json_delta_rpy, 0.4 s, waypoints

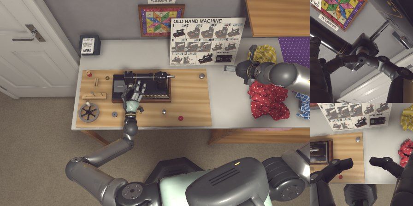R 541 -269 377, 57 -1 -82, -13 -99 -9, 28, tips 0 -24 129, 23 99 133, 0 22 131, -23 101 131. L 632 219 147, 99 -13 6, 14 79 -59, 12, tips 0 16 128, 23 -81 144, 0 -13 130, -23 -81 144. Base. Camera 140 157 1199, 34 -5 -94, -16 -99 -1

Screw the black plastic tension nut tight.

{"right": {"position": {"x": 0.2, "y": -0.4, "z": -0.3}, "thumb": {"thumb_x": 0.0, "thumb_y": 0.1, "thumb_z": 0.1}, "index": {"index_x": 0.0, "index_y": 4.2, "index_z": -3.9}, "middle": {"middle_x": 0.0, "middle_y": -0.7, "middle_z": -0.1}, "ring": {"ring_x": 0.0, "ring_y": 2.4, "ring_z": -2.3}}, "left": {"position": {"x": 0.9, "y": -0.9, "z": -2.0}, "rotation": {"roll": 49.8, "pitch": -6.9, "yaw": 0.0}, "grip": 0.00, "thumb": {"thumb_x": 0.0, "thumb_y": -5.5, "thumb_z": -2.7}, "index": {"index_x": 0.0, "index_y": 2.3, "index_z": 0.8}, "middle": {"middle_x": 0.0, "middle_y": 8.4, "middle_z": -4.5}, "ring": {"ring_x": 0.0, "ring_y": 3.2, "ring_z": 1.6}}}
